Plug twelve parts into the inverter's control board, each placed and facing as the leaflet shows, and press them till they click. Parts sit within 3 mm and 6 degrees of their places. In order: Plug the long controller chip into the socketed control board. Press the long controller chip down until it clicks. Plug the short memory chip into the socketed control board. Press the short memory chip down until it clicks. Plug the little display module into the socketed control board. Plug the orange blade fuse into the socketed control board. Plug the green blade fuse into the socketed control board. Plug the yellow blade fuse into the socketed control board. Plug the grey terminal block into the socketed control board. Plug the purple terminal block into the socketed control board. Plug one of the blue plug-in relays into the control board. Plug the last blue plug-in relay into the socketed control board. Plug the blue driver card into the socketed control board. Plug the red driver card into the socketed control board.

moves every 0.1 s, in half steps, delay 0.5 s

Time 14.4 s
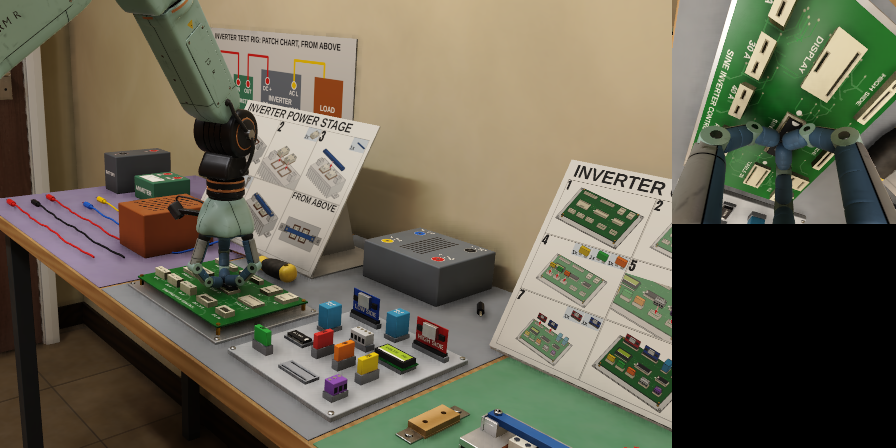C516 R461606521500600500577500564003t500487632i507503631m493504631e432479469

R559498428498592500500
R559502428498590500500
R562504424498588500500
R553512433500574500500
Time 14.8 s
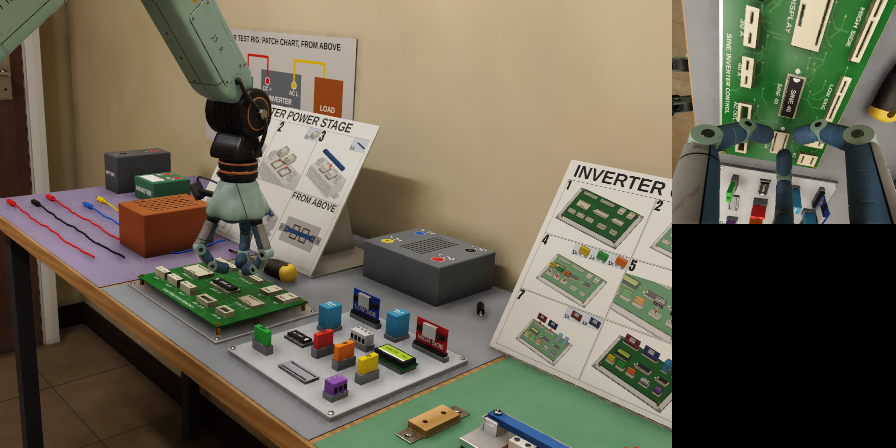C516 R470597510500600500597500525026t500478633i518511633m482511633e435472460

R545522441500558500500
R530530462498538500500
R514532483499520498500
R503520495499508498500
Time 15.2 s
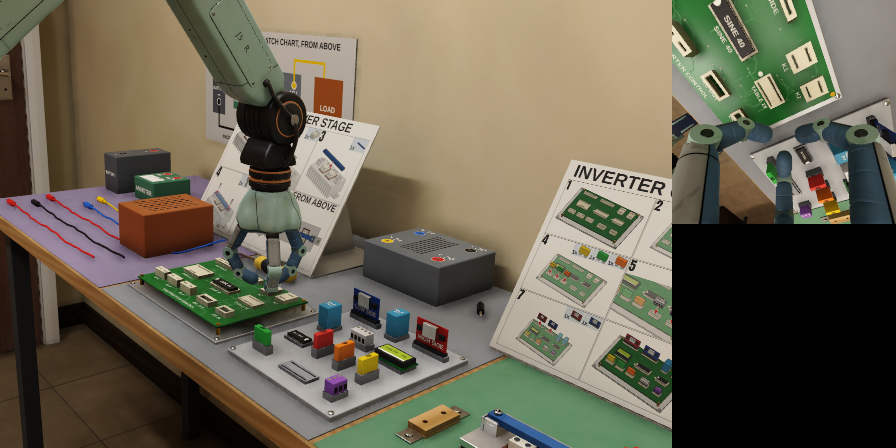C516 R483597494500600500590500457028t500478633i519511633m481511633e441471452

hold
hold
hold
R499506504500498500500
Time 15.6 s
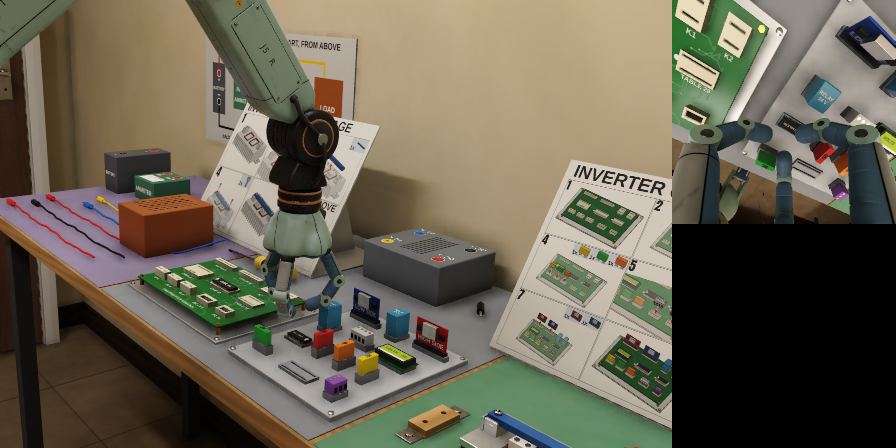C516 R492602483499600500567501426028t500478633i519511633m481511633e447474450

R497514503
R498520501
R498522500
R500518500
